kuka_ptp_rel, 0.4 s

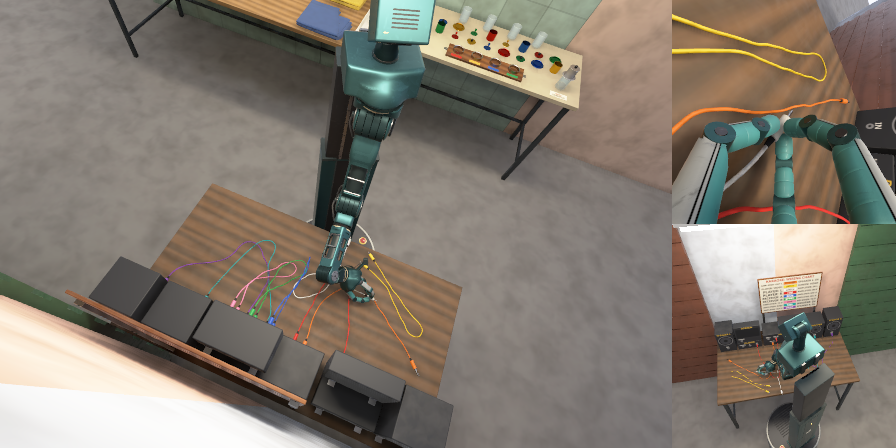R joints 20 9 67 35 -106 -35, 429 66 50, 43 71 -56, 89 -21 41, 7, tips 0 -14 152, 8 4 149, -12 7 152. Torso joints 784. Base. Camera 807 -231 1374, -46 12 -88, 6 99 11

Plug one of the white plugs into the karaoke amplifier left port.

PTP_REL {A1 -0.07, A2 -0.34, A3 1.12, A4 0.16, A5 -0.60, A6 0.53}
GRIP(0.0)
